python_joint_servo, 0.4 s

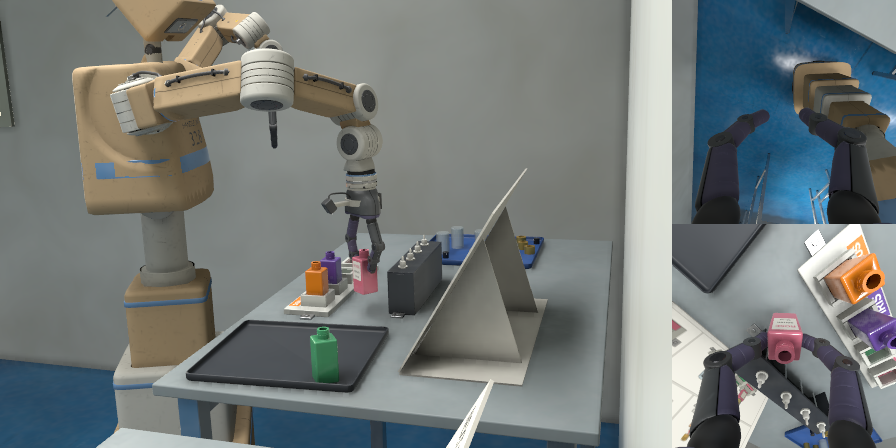R joints 103 38 -117 87 -72 11 23, 433 -336 950, 0 -1 -100, -43 90 0, 30, tips 0 -23 146, 0 24 146. L joints 153 52 -127 136 -77 36 -104, 269 333 1123, 0 0 -100, 0 -100 0, 34, tips 0 26 146, 0 -25 147. Torso joints 557. Base. Camera 284 -1819 1357, 6 97 -21, 100 -8 -5
right.servo_j([1.805, 0.661, -2.040, 1.515, -1.252, 0.188, 0.396])
right.gripper.move(0.030)
right.move_thumb(0.000, -0.023, 0.146)
right.move_index(0.000, 0.024, 0.146)
left.servo_j([2.677, 0.907, -2.215, 2.367, -1.336, 0.622, -1.822])
left.gripper.move(0.034)
left.move_thumb(0.000, 0.026, 0.146)
left.move_index(0.000, -0.025, 0.147)
torso.move(0.557)
base.move(0.000, 0.000, 0.000)

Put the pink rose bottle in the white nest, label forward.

right.servo_j([1.791, 0.360, -2.000, 1.450, -1.240, 0.237, 1.023])
right.gripper.move(0.016)
right.move_thumb(0.000, -0.011, 0.142)
right.move_index(0.000, 0.005, 0.140)
left.servo_j([2.674, 0.910, -2.216, 2.371, -1.334, 0.618, -1.820])
left.gripper.move(0.035)
torso.move(0.558)
